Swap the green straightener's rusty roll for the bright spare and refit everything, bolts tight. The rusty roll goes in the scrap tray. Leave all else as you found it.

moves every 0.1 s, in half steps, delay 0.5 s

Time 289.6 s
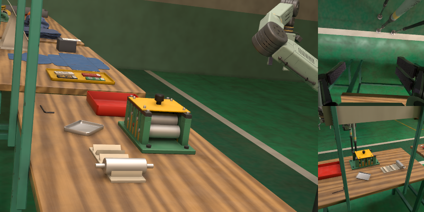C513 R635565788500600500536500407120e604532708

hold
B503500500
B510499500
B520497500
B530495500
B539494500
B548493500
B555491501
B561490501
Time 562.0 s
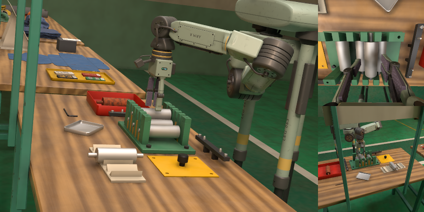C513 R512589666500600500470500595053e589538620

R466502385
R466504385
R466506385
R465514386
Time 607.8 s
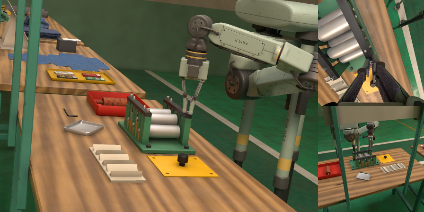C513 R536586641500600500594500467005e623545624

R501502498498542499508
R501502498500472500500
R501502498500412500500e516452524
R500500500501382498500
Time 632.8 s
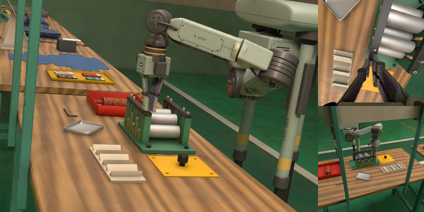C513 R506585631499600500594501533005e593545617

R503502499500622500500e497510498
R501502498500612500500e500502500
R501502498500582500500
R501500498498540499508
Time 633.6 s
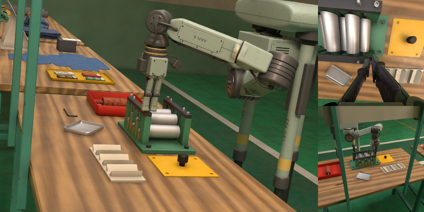C513 R506585632499600500520500402005e593546617

R498500499500380500500e506476510
R498500499500378500500e505484508
R500500500500376500500e502496501
R501500498500376500500e503496502
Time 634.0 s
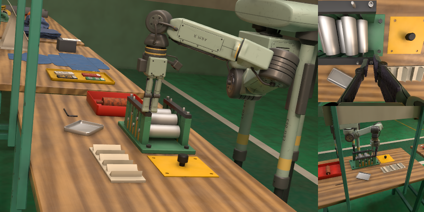C513 R506586632500600500550500413014e594541619

R501500498499380502500e501506498
R501500498499378502500
R500500500500378500500e500500500
R501500498500378500500e501502498
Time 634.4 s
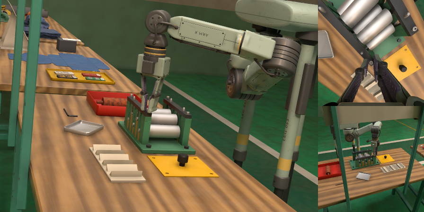C513 R506586631500600500599500484014e594537620

R500500500500380500500e499506497
R500500500500380500500e501504498
R500500500500376500500e503500499
R501500498500376500500e502506497
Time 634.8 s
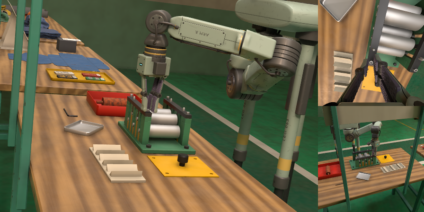C513 R506586631500600499574500567014e595536621

R502500501500376500500e503496502
R502500501500376500500e502500501
R502500501500378500500e503496502
R500500500500380500500e501504498
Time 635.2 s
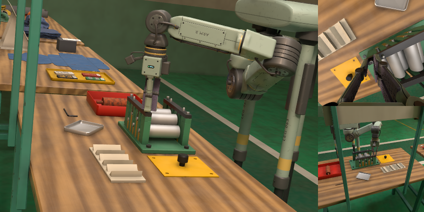C513 R506586631500600500496500600014e595537621

R499500502500378500500e498502499
R499500502500376500500e498500499
R499500502500378500500e499504497
R500500500500378500500e499498502
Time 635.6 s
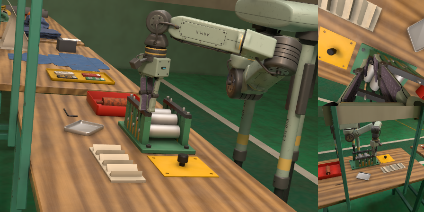C513 R506586631500600500419500559014e595537621

R500500500500376500500
R500500500500384500500e503486507
R499500502500424500500e499504497
hold
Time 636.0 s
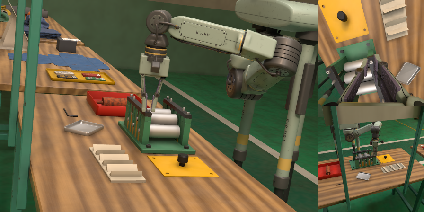C513 R506586631500600500403500475014e595537620

R500500500
hold
R500500500500500500500
R500500500
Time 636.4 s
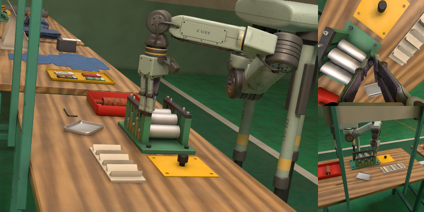C513 R506586631500600500454500411014e595535621

R500500500500526500493
R500500500500572500500
R501500498500608500500e488546481
R501500498500618500500
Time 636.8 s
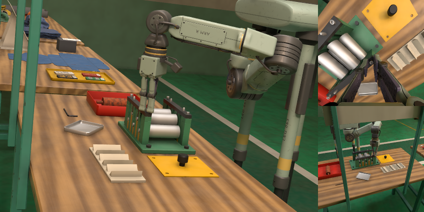C513 R506586631500600500459500409014e595535621

R501500498500622500500
R501502498500620500500e498510496
R499502497500620500500e500500500
R498502499500618500500e503494502
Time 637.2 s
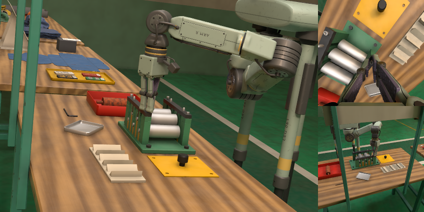C513 R506586632500600500424500435006e594540619

R498502499500620500500
R498502499500622500500e500500500
R498502499500620500500
R498502499500620500500e503494502
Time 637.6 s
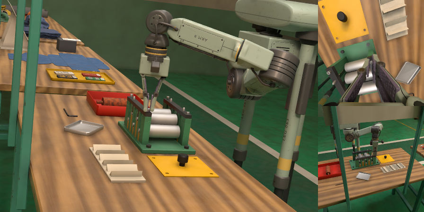C513 R506586631500600500402500518006e593545617

R500502500500618500500
R500502500500620500500e503492502
R500502500500622500500e500500500
R499502502500622500500e501492503
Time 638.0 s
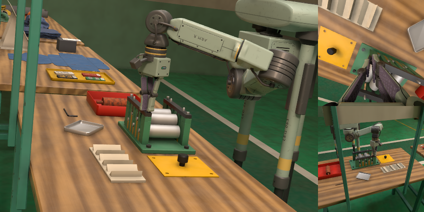C513 R506586631500600500452500587005e593546617

R499502502500622500500e498504499
R500502500500622500500e500500500
R500502500501622498500e497506498
R502502501501622498500e500498500
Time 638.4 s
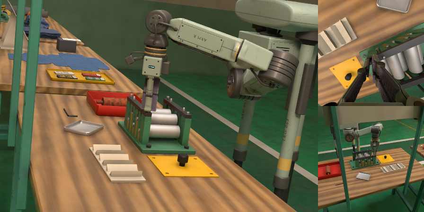C513 R506586631500600500535500594005e593545617

R502502501500622500500e500502500
R502502501500620500500e502496501
R502502501500620500500e500502500
R502502501500620500500e498504499
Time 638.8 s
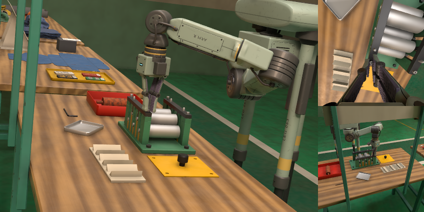C513 R506586631500600500594500533005e593545617

R503502499500620500500e500502500
R503502499498620499500
R501502498498600499500
R501502498500566500500
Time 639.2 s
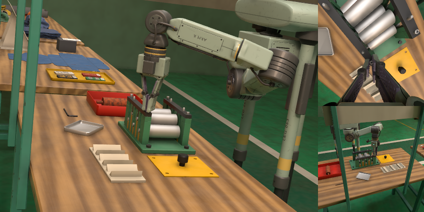C513 R506586631500600500585500448005e593545617

R501502498500508500508
R501500498500440500500
R499500497500394500500e512462512
R498500499500378500500
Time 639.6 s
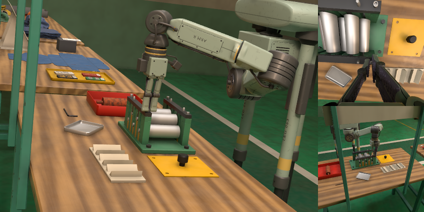C513 R506586632500600500519500402005e592548616

R500500500500376500500
R498500499500376500500e509450520
R498500499500376500500e506474510
R500498500500376500500e501488505
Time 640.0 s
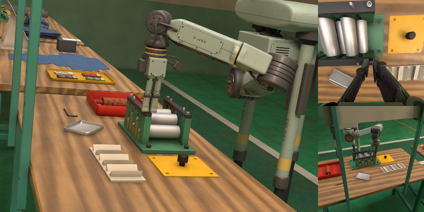C513 R506586631500600500547500411014e593545617

R500500500502378501500e501506498
R501500498500378500500e503494502
R501500498500378500500e503500499
R501500498500378500500e503500499
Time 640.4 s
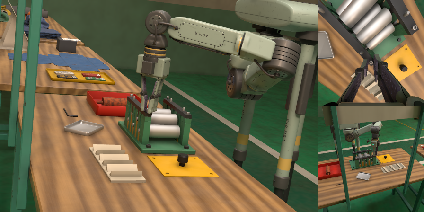C513 R506586631500600500598500482014e594537620

R500500500500378500500e501504498
R500500500500374500500e501506498
R502500501500376500500e502500501
R503500499500376500500e502500501
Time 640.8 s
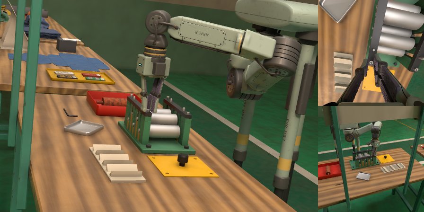C513 R506586631500600500576500565014e595536621

R502500501498376499500e503494502
R500500500500380500500e498502499
R500500500500378500500e500500500
R500500500500378500500e501504498
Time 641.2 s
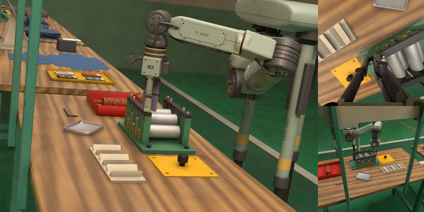C513 R506586631500600500497500600014e595537620

R502500501500378500500e501494503
R499500502500376500500e502498501
R500500500500376500500e498502499
R499500502500378500500e500500500
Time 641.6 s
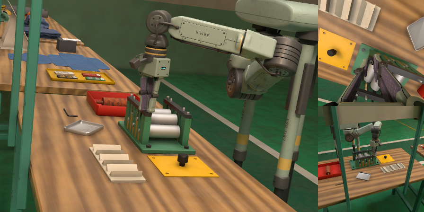C513 R506586631500600500420500560014e595537620

R499500502500378500500
R500500500500378500500e501488505
R500500500500404500500e500498500
R500500500500452500500
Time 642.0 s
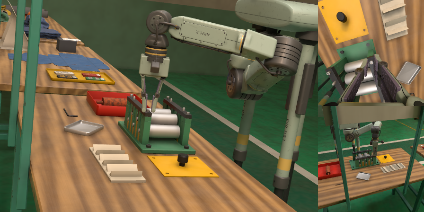C513 R506586631500600500403500475014e595537621

R499500502500486500500
hold
hold
R501500498500550500493
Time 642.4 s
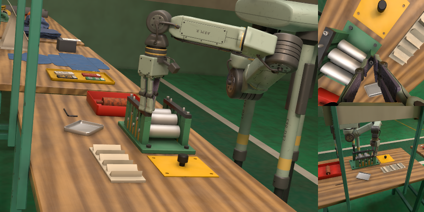C513 R506586631500600500452500413014e596535621

R501500498500598500500
R500502500500618500500e489550479
R500500500500618500500
R501502498500622500500
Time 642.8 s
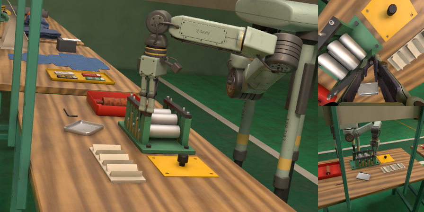C513 R506586632500600500457500410014e596534622

R499502497500620500500e496514495
R499502497500620500500e498504499
R498502499500620500500e501492503
R498502499500622500500
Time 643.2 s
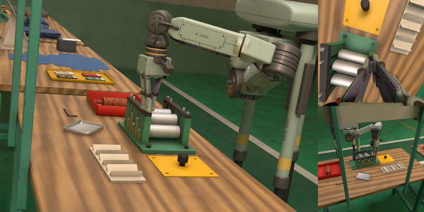C513 R506586631500600500406500466006e594543618

R498502499500620500500e500498500
R498502499500620500500
R500502500500620500500e503494502
R500502500500622500500e502500501
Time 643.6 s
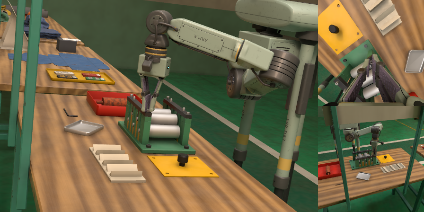C513 R506586631500600500413500549006e593545617

R500502500500622500500e502490504
R500502500500618500500
R500502500500618500500e498502499
R500502500500620500500e500500500
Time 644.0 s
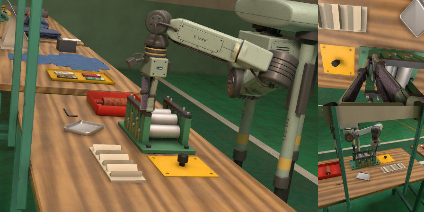C513 R506586631500600500482500598005e593546617

R500502500500620500500e501494503
R500502500500622500500e500500500
R502502501500622500500e499496502
R502502501498622499500e498502499
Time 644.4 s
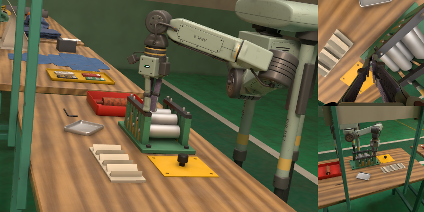C513 R506586631500600500564500577005e593546617

R502502501498620499500e497506498
R502502501501620498500e498502499
R502502501501620498500e500500500
R503502499500622500500e502498501
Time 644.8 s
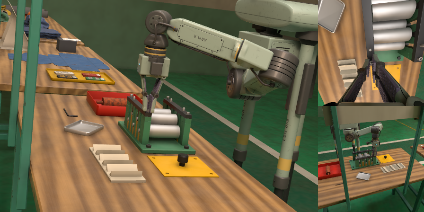C513 R506586631499600500600501500005e593545617

R503502499500612500500
R501502498500584500500e496516495
R501502498498542499508
R501502498498474499500
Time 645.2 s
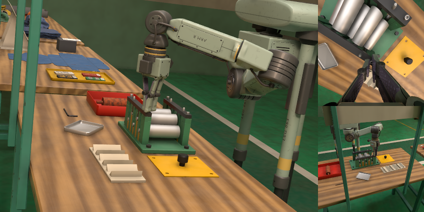C513 R506586632500600500564500423005e593545617

R498502499500412500500
R498498499500382500500
R500498500500376500500e510452518
R500500500500378500500
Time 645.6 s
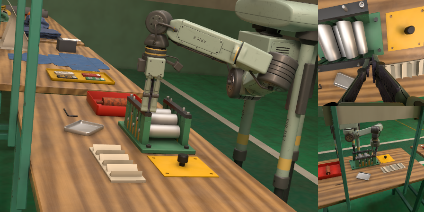C513 R506586632500600500509500400007e592547617

R500500500500376500500e506476510
R498498499499380502500e502492504
R499500497499378502500e501504498
R501500498500376500500e499506497
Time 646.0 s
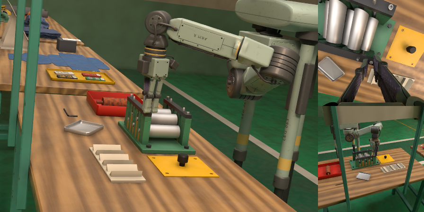C513 R506586631500600500574500432014e594540619

R500500500502380501500e501504498
R500500500500380500500e502498501
R501500498500376500500e503496502
R501500498500374500500e501504498
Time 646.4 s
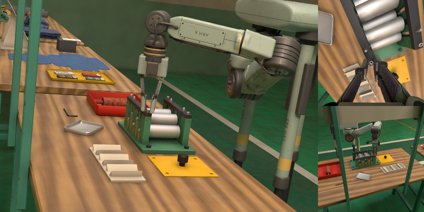C513 R506586631500600499599500516014e595537620

R500500500500378500500e502498501
R502500501500378500500e501504498
R502500501500378500500e503494502
R502500501500376500500e503502499
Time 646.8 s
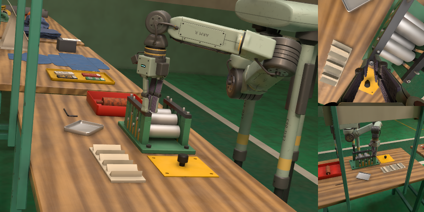C513 R506586631500600500549500587014e595537621

R502500501500380500500e500500500
R500502500500376500500e500502500
R500500500500378500500e498504499
R500500500500376500500e500500500
